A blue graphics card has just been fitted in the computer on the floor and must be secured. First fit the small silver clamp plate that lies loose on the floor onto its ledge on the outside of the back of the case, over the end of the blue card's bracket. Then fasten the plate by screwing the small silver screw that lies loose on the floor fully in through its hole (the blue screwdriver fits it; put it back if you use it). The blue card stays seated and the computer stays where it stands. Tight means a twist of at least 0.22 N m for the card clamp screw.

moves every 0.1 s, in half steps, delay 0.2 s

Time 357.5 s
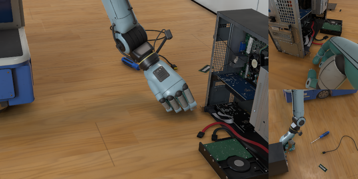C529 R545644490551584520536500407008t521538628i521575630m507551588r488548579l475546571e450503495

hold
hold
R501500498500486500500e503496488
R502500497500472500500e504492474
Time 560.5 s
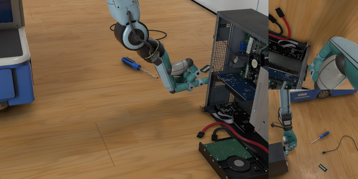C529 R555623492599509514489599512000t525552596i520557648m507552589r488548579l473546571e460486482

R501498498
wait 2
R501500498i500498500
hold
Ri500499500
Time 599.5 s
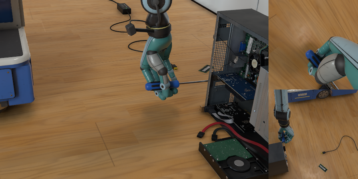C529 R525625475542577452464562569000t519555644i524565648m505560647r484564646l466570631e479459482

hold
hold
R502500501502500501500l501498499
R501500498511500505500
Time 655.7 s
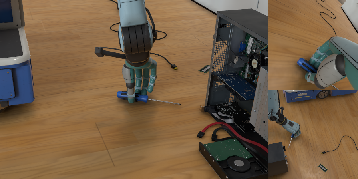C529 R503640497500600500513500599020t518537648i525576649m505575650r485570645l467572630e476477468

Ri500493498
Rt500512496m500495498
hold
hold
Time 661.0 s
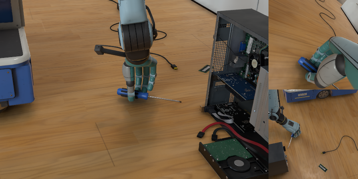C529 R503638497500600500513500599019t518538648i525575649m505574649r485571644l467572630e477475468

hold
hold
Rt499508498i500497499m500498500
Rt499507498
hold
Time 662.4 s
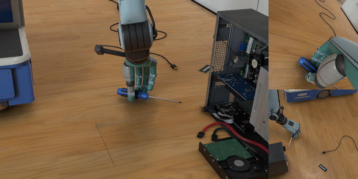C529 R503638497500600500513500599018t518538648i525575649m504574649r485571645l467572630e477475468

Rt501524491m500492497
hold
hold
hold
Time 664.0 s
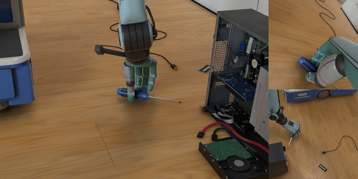C529 R503638497500600500513500599018t519538648i525575649m505574649r485570644l467571630e477475468

Rt500516495i499492498
Rt500520494i499490497m500495498r500498499
R500488500t500522493i500488497m501494498
R500468500
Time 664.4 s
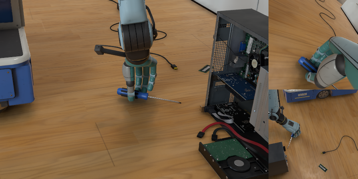C529 R503638497500600500513500599018t519538648i525575649m504574649r485570644l467571630e477475468

R500448500t500521493
R500438500t500520494i499489497
R502438501t500518495i499490497
R500444500t500517495m500494498
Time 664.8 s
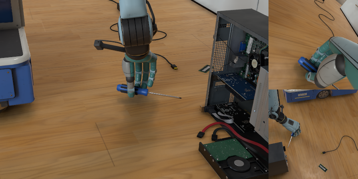C529 R503632497500600500513500599018t519538648i525575650m505574649r485571644l467571630e479469468

R500458500t500516495i500491497m500495498r500499500
R500472500t499515495i500492497
Rt499514496i500493498
Rt499513496m500496498
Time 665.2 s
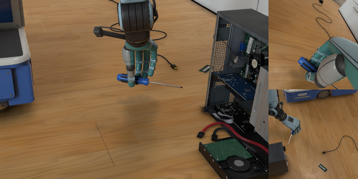C529 R503625497500600500513500599018t518538648i525575649m505574649r485571645l467571630e480461468

R500498500t500514496r500498499
hold
Rt500515496
R504498498492498498500i499492498
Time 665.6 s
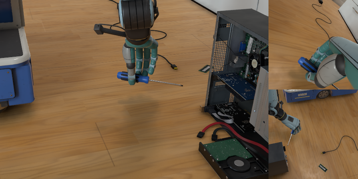C529 R503624497500600500513500599019t518538648i525575649m505574649r485571644l467571630e480461468

R512498496478494494500m500495499
R519496493467488489500
R521494489458486488500
R518492485453484488500t500513496i500493498r500499500
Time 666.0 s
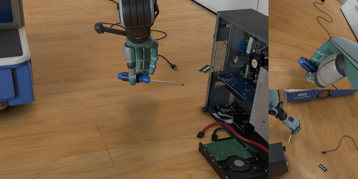C529 R504624496503600492510508599019t518538648i525575649m504574650r485571644l467571630e481458471

R518490483452484489500t500512496m500496498
R516490482451482491500t500511497i500494498
R514490481451482491500
R512490481450482493500t500512496i500494498
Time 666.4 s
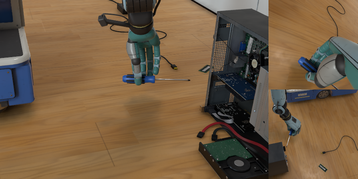C529 R508623493510595469503531595019t518538648i525575649m504574649r485571645l467571630e482453480

R510492480450482493500t500514496i500493498
R510494480449482495500t500515495i500492498
R505498480449482495500t500517494i500491497m501495498r501498499
R504500482450482497500
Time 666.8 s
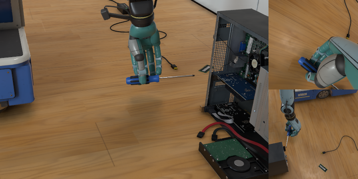C529 R510622489518583448496554584019t518538648i525575649m504574649r485571645l467571630e481451490

R501502484449482499500t500518495i499490497m501494498
R497504486451482500500t501520494i499489497
R492504486450482502500t501522493m500493498
R491504488450482505500t501521493
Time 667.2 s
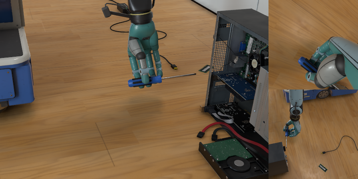C529 R511621485525567430490574567018t518538648i525575649m505574649r486571644l467571630e481454501

R489506491450482505500t500519494
R501506491450486505500t500518494i500489497m500494497
R518508490452488501500t500516495i500490497
R539508486456492499500i500491497r500499500
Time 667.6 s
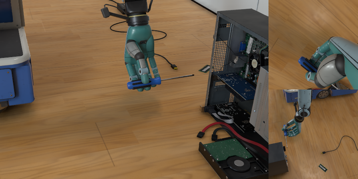C529 R510621482530548418483588545018t518539648i525575649m504574650r486571644l467571630e477461510

R554510484463496496500t500515495m501495498
R551508487471498494500
Rt500517495r500498499
R517502496t500519494i499490497m500494498r500497499
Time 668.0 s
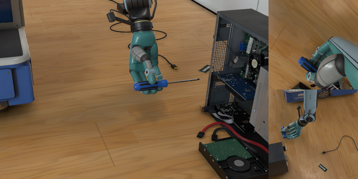C529 R517622479533529410483595525018t518538648i526575649m505574649r486571645l467571630e473473513

Rt501520494
Rr500498499
hold
Rt500519494
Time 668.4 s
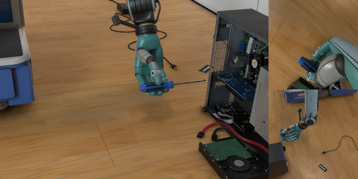C529 R519622479534525409484596521018t518539648i525575649m504574649r485571644l467571630e472476514

Rt500518494
Rt500517494
R504500500t500517495i500491498r500499500
R511502502
R513502501
R511502502
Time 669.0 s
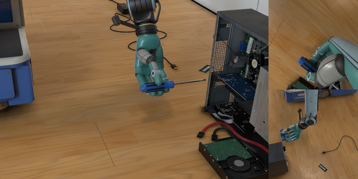C529 R520622479534525410485596521018t518539648i526575649m504574649r485571645l467571630e472477514

Rt500515495r500498499
Rt500514495i499492497
Rt500513496m500495498
Ri499492498r500499500
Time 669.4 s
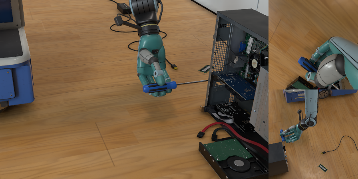C529 R521622479534525409484596521018t518538648i526575649m504574649r485571644l467571630e472478513

Rt500517495i500491498m500494498
R503500499t501520494i500489497r500498500
R504500500m501493498
R506500501t500518494
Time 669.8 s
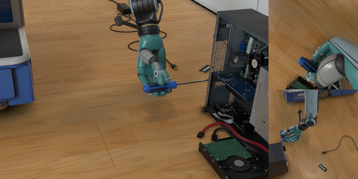C529 R521622479534525410484596521018t518539648i526575649m504574649r485571645l467571630e472478513

Rt500517495i499490497r501497499
Rt500516495i499491497m500494497
Rt500515496m500494498
Rt500514496i500492498m500495498r500498499
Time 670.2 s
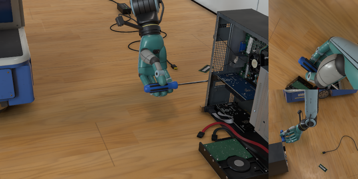C529 R522622479534525410485596521018t518538648i525575649m505574650r486571645l467571630e471478513

hold
hold
R502500501r500499500
R503500502502500501500t500514496i499493498
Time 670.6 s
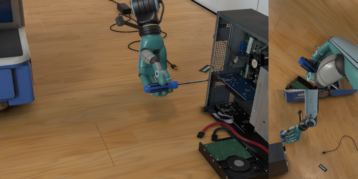C529 R522622480534525410484596521019t518538648i526575649m504574649r485570644l467571630e471478513

Rt500513496
hold
hold
hold
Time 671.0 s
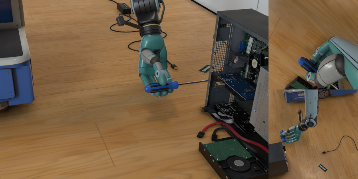C529 R522622480534526410484596522019t518538648i525575649m504574649r485571645l467571630e471478513

R502498501
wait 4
R502500501
hold
hold
hold
R502500501
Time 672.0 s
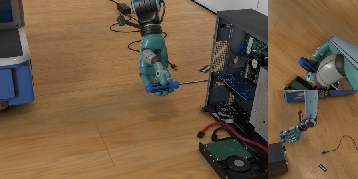C529 R522622480534526410484596522019t518538648i525575649m504574649r485571645l467571630e471478513

hold
hold
R502498501
hold
hold
R503498502
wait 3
R503496502514500504500
R504492500530500509500
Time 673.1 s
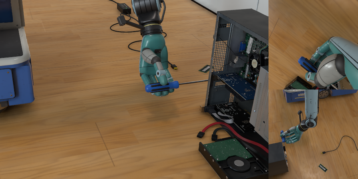C529 R523622480534526410484596522019t519538648i525575649m504574649r485571645l467571630e471478513

R504488498542500512500
R505488496547500512500
R505490496537500509500t498514496i500492498r500498499
R504492498
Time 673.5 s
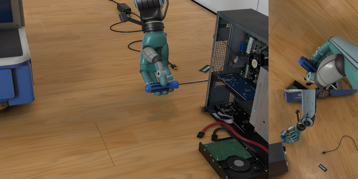C529 R523622480532543416479590537019t519538648i525575649m504574649r485570645l467571630e476469508

hold
hold
hold
R503498502
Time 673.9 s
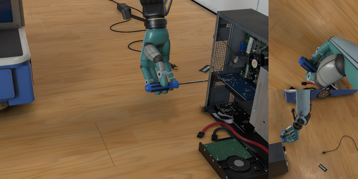C529 R523622480531551420477586546019t519538648i526575649m504574649r485570645l467571630e478465505

R503498502503500502500
R503496499516500505500
R504494498530500509500
R503492495539502512500
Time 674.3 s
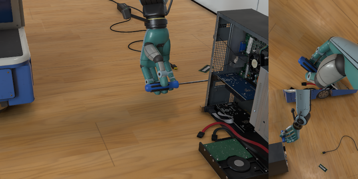C529 R523622480531553421476585548019t519538648i526575649m504574649r485570644l467571630e478464504

R504492493544502513500
R504492493536502510500
R506494494t498513496r500499500
hold
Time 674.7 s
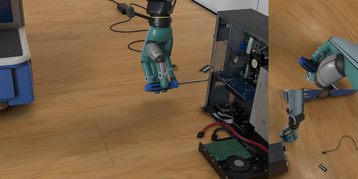C529 R523622480526570433471572563019t519538648i526575649m504574649r485570644l467571630e482459495

R504498498504500500500
hold
R503498502
R503498502
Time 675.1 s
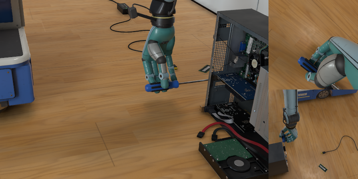C529 R523622480525573437470568567019t518538648i526575649m504574649r485571645l467571630e482458492

R503498499508500502500
R502496497517500506500
R503494495528500508500
R504492493538500511500
R504494493542500512500
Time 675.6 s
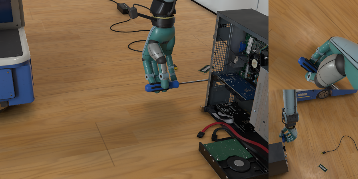C529 R523622480525575439469566569019t518538648i526575649m504574649r485571645l467571630e482457491

R506496494537500509500
hold
hold
R503498502
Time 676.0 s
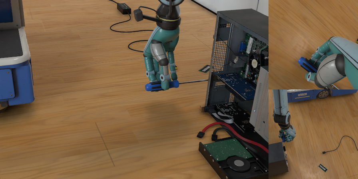C529 R523621480520587454466550579019t518538648i526575649m504574649r485571645l467571630e483456482

hold
hold
R504498498514500504500
R504496493527500510500
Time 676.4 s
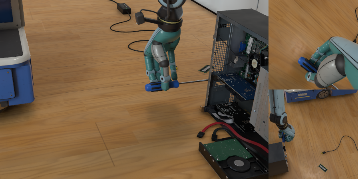C529 R523621480519589459465546582019t518538648i526575649m504574649r485571645l467571630e483457479

R506496490539500512500
R506496490544502513500
R506496494534502509500
hold
